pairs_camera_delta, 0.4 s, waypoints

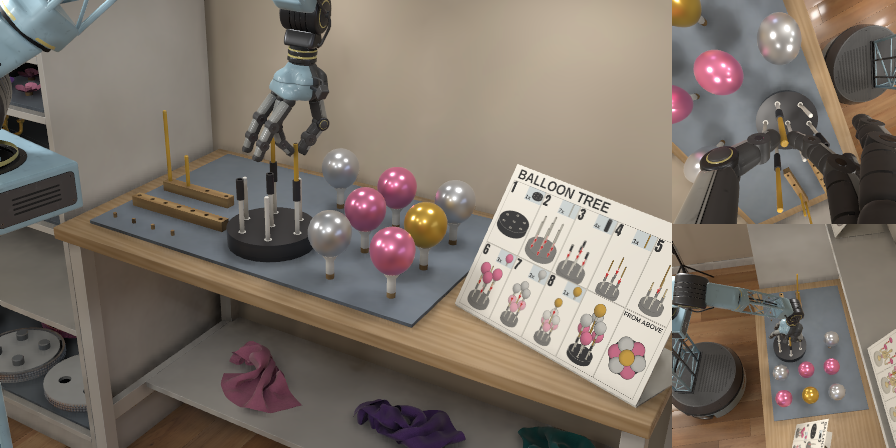R -84 -165 1878, -9 92 39, -88 11 -46, 7, tips 0 -17 175, 30 97 176, 0 13 178, -30 95 177. Camera 910, 0 -90 -43

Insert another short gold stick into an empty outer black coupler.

position x=+0 y=+1 z=+1 grip=+18 thumb thumb_x=+0 thumb_y=-11 thumb_z=+0 index index_x=+0 index_y=+12 index_z=-7 middle middle_x=+0 middle_y=+12 middle_z=-1 ring ring_x=+0 ring_y=+13 ring_z=-7
